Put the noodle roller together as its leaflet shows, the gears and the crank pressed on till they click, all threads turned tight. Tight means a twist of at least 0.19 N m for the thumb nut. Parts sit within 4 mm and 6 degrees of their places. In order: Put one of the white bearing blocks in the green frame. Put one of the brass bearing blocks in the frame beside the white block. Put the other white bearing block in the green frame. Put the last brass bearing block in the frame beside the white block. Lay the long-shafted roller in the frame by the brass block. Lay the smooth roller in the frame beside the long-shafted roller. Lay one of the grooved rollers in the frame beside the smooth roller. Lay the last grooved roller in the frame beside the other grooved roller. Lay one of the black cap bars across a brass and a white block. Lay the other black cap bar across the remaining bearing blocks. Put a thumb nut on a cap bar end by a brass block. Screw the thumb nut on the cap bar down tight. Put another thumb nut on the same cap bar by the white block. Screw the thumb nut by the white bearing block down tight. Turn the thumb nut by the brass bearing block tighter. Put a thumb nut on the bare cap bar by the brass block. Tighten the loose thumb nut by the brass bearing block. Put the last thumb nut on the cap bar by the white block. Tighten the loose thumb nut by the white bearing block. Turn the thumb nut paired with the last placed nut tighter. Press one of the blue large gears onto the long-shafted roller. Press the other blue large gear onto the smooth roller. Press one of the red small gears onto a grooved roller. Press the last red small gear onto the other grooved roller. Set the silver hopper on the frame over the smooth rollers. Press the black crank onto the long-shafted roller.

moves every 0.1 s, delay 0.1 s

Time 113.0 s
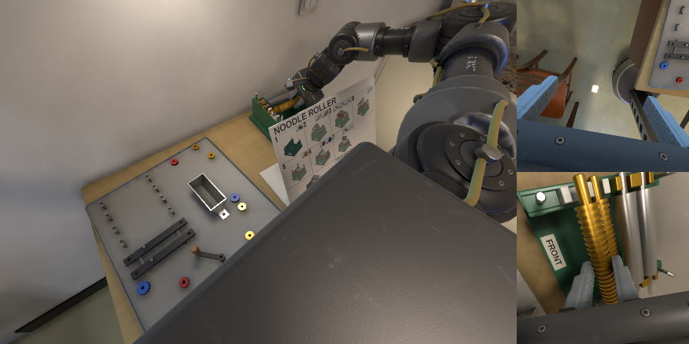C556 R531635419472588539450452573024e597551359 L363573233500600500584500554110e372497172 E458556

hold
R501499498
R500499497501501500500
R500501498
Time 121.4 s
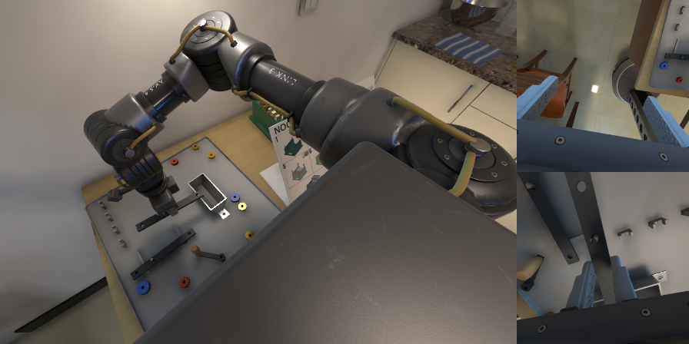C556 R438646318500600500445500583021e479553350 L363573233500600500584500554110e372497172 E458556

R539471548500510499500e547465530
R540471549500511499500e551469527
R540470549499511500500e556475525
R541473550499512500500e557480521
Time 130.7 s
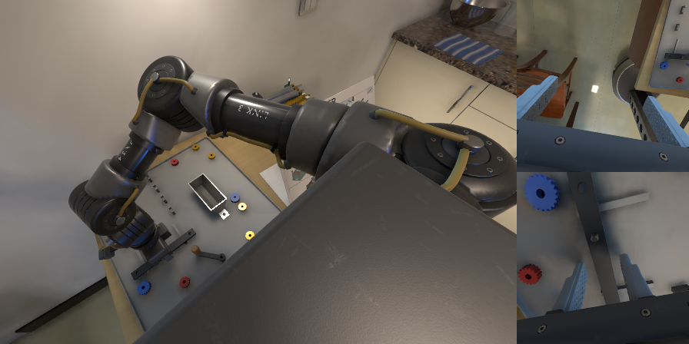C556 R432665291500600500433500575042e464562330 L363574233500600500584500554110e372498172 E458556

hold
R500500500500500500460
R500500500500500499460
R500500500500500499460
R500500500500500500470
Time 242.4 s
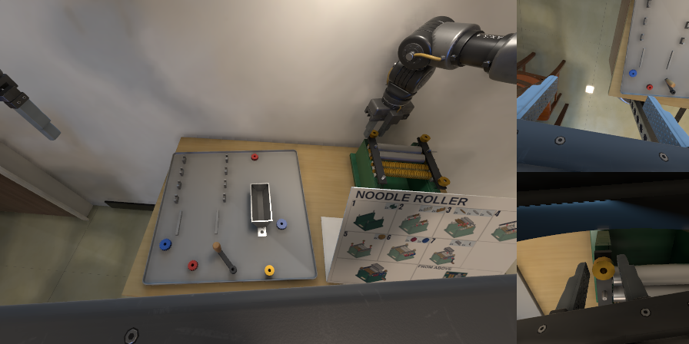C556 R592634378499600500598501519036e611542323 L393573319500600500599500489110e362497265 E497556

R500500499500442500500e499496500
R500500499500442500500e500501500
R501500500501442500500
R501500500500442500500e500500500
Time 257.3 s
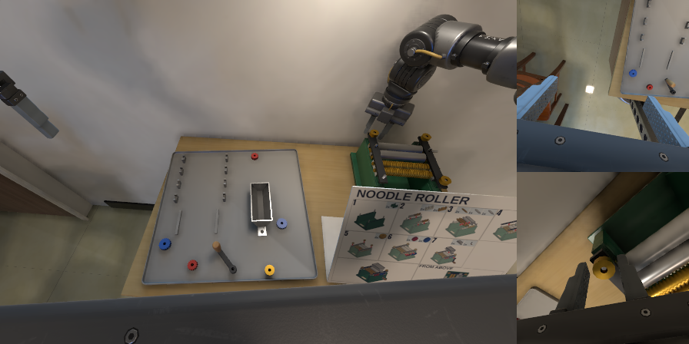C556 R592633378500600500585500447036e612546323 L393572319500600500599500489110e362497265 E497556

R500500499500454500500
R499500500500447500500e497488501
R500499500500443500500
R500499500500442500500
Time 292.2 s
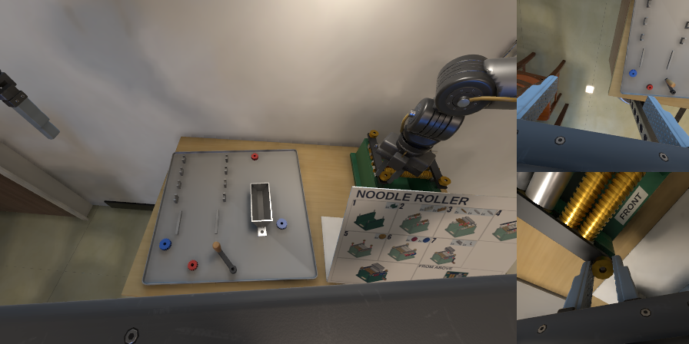C556 R589634336501600500571499430025e632536306 L393572319500600500599500489110e362497265 E497556

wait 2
R500500500500516500500
R500500500500534500500
R500500500500549500500e500501500
R500500500500555500500
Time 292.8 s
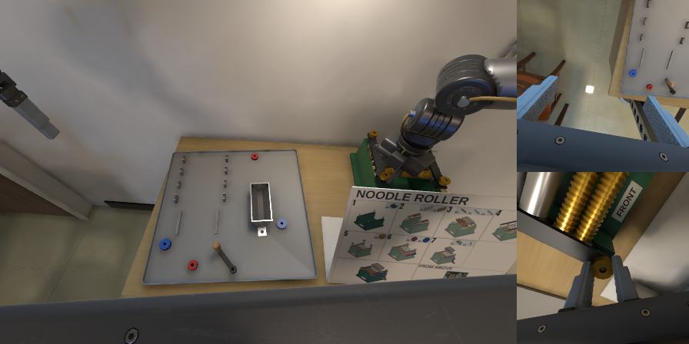C556 R589634336500600500555499416024e632537305 L393572319500600500599500489110e362497265 E497556

R500500500501559500500
R500500500501560499500
R500500500501561499500e501502500
R500500500501561500500
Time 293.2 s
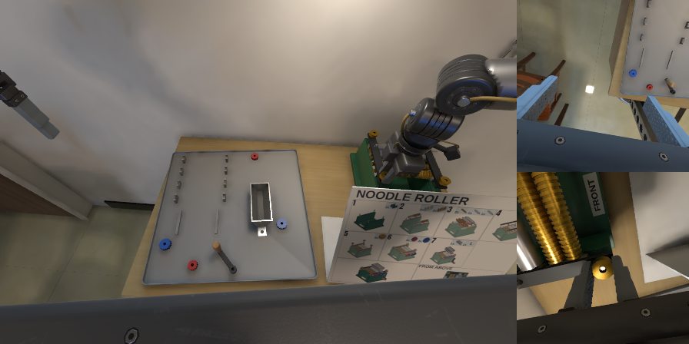C556 R588634336500600499479499402024e633538305 L393572319500600500599500489110e362497265 E497556

R500500499501560500500
R500500499501559500500e502502498
R500500499501551499500
R500500499500543499500
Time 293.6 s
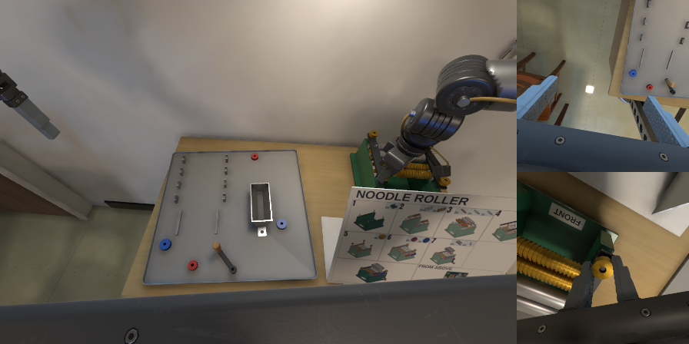C556 R588634336500600499414500450024e633539305 L393572319500600500599500489110e362497265 E497556

R500500499500537499500
R500500499500536499500
R500500499500536499500
R500499499500536499500e499499501
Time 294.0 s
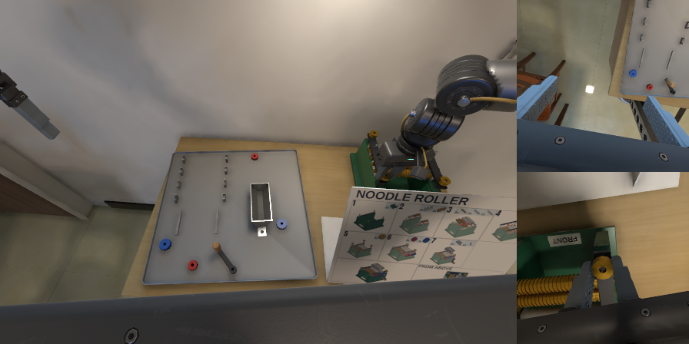C556 R588634336500600500400500504024e634540304 L393572319500600500599500489110e362497265 E497556

R500500499500536499500
R500500500500494500500
hold
hold
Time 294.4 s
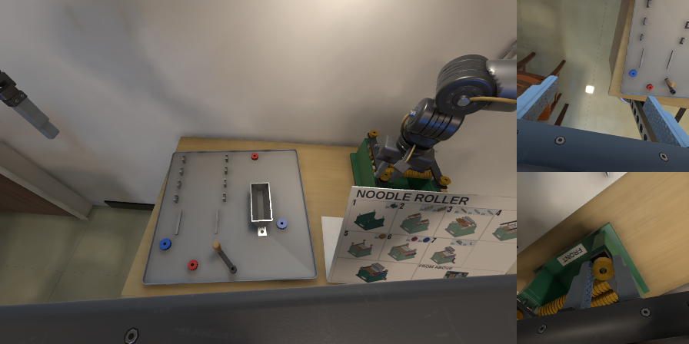C556 R589634336500600499406501534026e634541305 L393572319500600500599500489110e362497265 E497556

hold
hold
R500500500500504500500
R500500500500507500500
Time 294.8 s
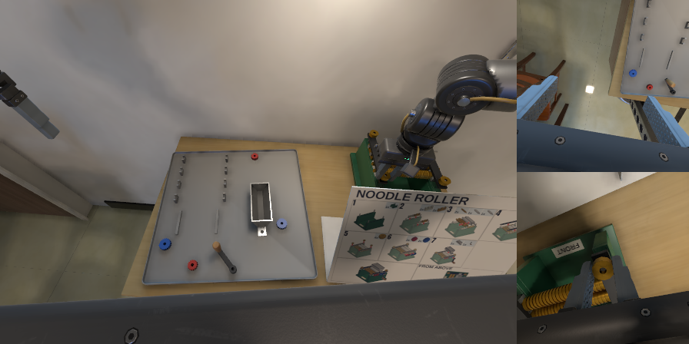C556 R589634336500600499402500522024e634541305 L393572319500600500599500489110e362497265 E497556

R500500500500509500500
R500500500500508500500
R500500500500506500500
hold
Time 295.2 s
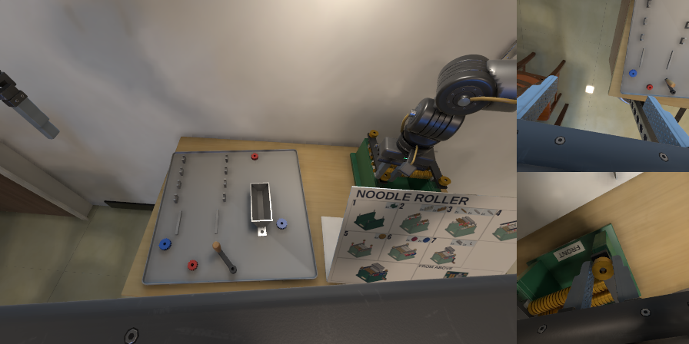C556 R588634336500600499405500530025e634541305 L393572319500600500599500489110e362497265 E497556

hold
R500500500500501500512
hold
hold
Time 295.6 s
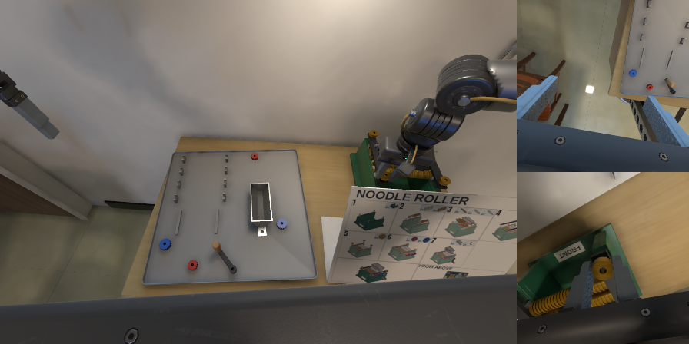C556 R588634336500600499405500531029e634541305 L393572319500600500599500489110e362497265 E497556

hold
hold
hold
R500490500500501500500
R501481503500502500500
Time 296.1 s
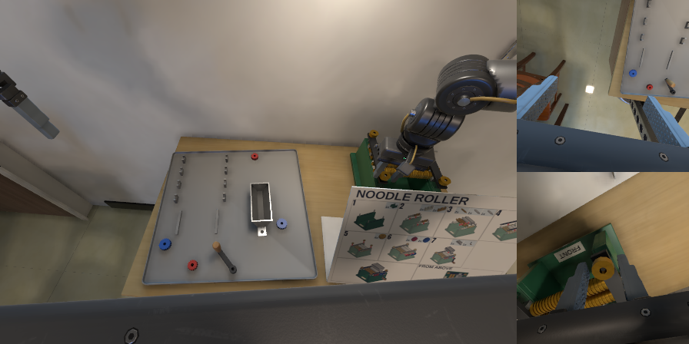C556 R588634336500600499405500531037e634541305 L393572319500600500599500489110e362497265 E497556

R501480514500508500500
R503487526500516500500e488487510
R504493544500526500500e479487519
R506498558500534500500e473492525
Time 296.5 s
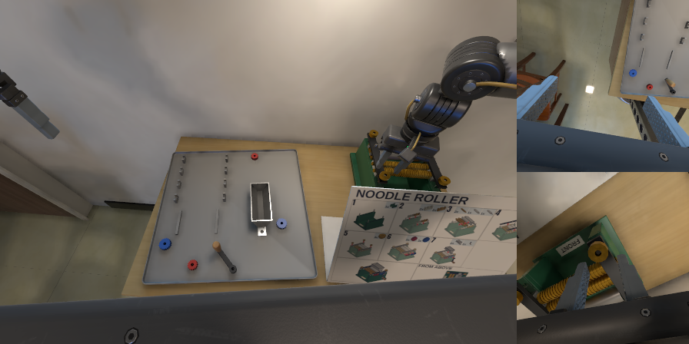C556 R589628341500600499409500542037e632537306 L393572319500600500599500489110e362497266 E497556

R507500565501539500500
R507501565501539499500
R506505554501533499500
R504509541501525500500
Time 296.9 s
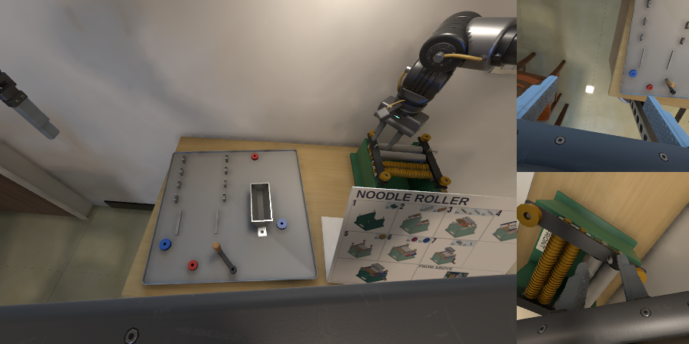C556 R592627365500600499441500581037e620536316 L393572319500600500599500489110e362497265 E497556

R503516523501514500500
R501519510501506499500
R501514502
hold
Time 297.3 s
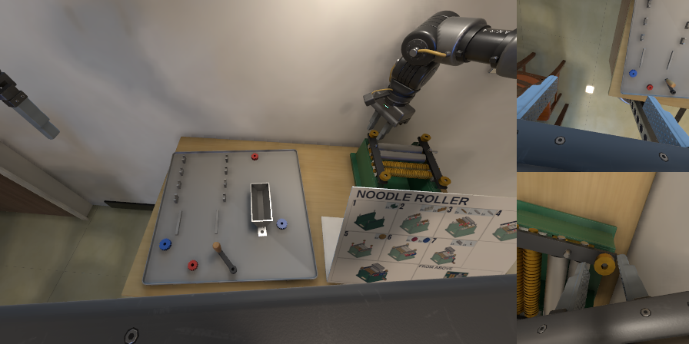C556 R592632377500600500462500592037e612542323 L393572319500600500599500489110e362497265 E497556

R500501499500500500500
hold
R500500500
hold
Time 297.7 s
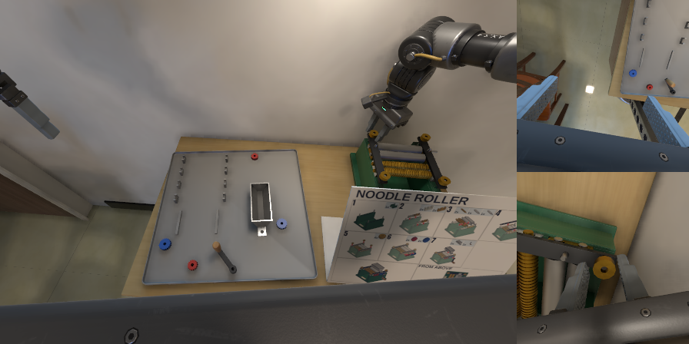C556 R593634377500600500462500593037e611543323 L393572319500600500599500489110e362497265 E497556

R500500500500500500475
hold
hold
hold
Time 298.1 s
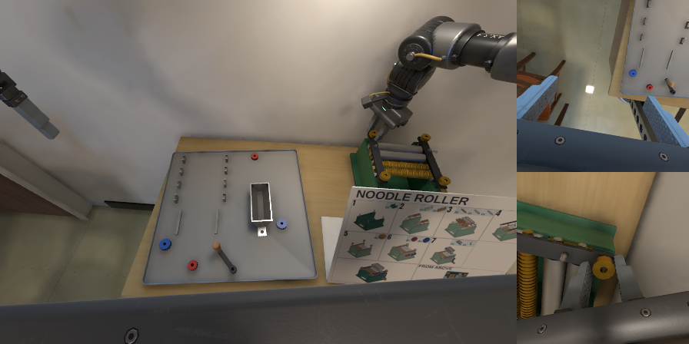C556 R592634377500600500462500593026e611543323 L393572319500600500599500489110e362497265 E497556

hold
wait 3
R500499499500514500500
R500499499500528500500
R501500499500535500500
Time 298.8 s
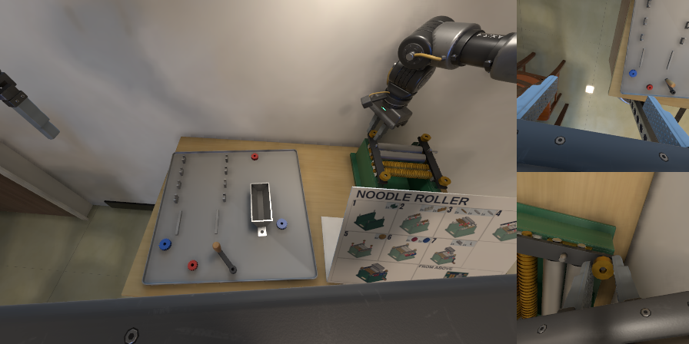C556 R592634377500600500468500595025e611543323 L393572319500600500599500489110e362497265 E497556

R501500499500536500500
R501500499500537500500e500500500
R501500499500536500500
R501500498500528500500e502498499
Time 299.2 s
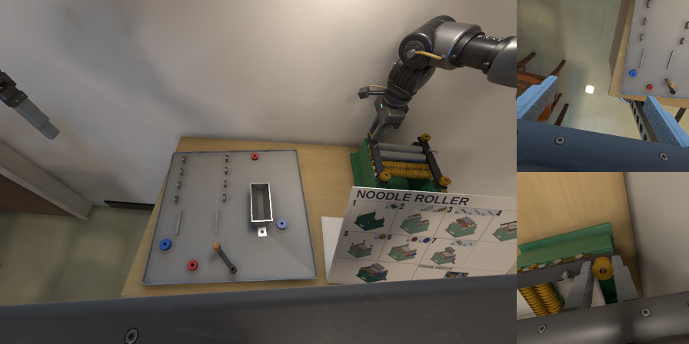C556 R592634377500600500517500599024e612545323 L393572319500600500599500489110e362497265 E497556

R501499498500519500500
R501499498500513500500
R501499498500512500500
R501499498500513500500
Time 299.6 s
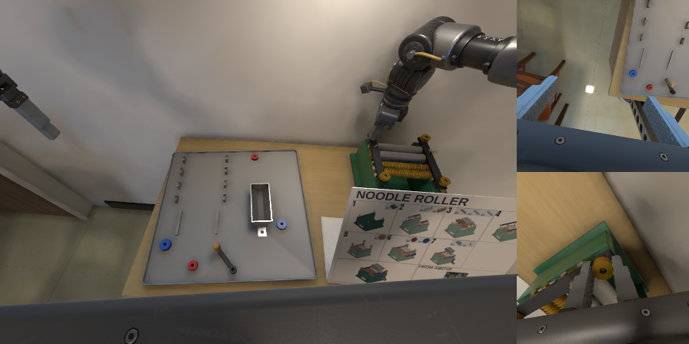C556 R592634377500600500546500589024e612545323 L393573319500600500599500489110e362497265 E497556

R501499498500513500500e499498500
R501499498500513500500
R501499498500512500500e499495500
R501499498500512500500
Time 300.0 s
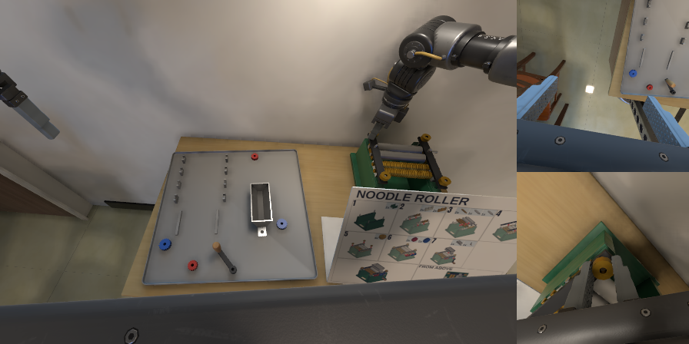C556 R592634377500600500560500580024e612544323 L393572319500600500599500489110e362497265 E497556

R501499498500512500500
R501499498500513500500
R501499498500513500500
R501499498500513500500
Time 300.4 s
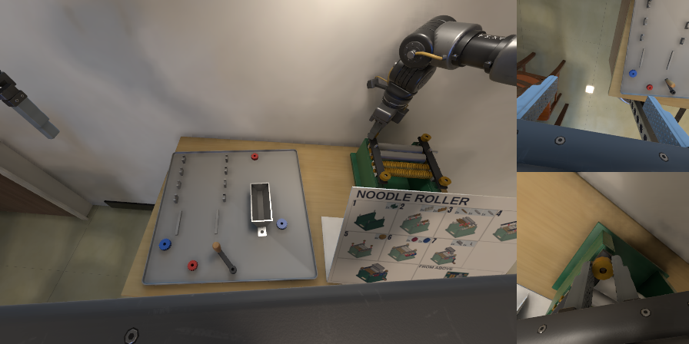C556 R592634377500600500573500569024e612544323 L393572319500600500599500489110e362497265 E497556

R501499498500512500500
R501499498500512500500e499497500
R501499498500512500500
R501499498500513500500
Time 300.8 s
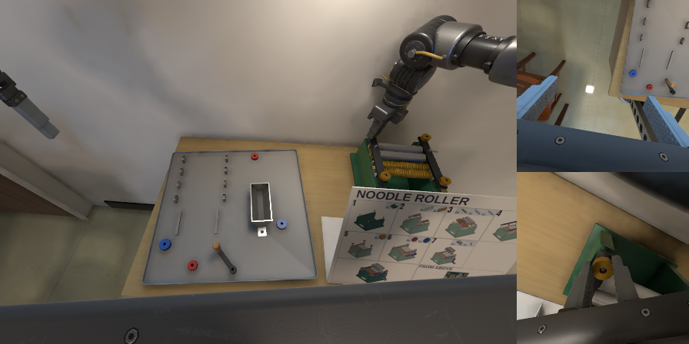C556 R592634377500600500583500555024e612544323 L393572319500600500599500489110e362497265 E497556

R501499498500513500500
R501499498500512500500
R501499498499512500500e499499501
R501499498499513500500
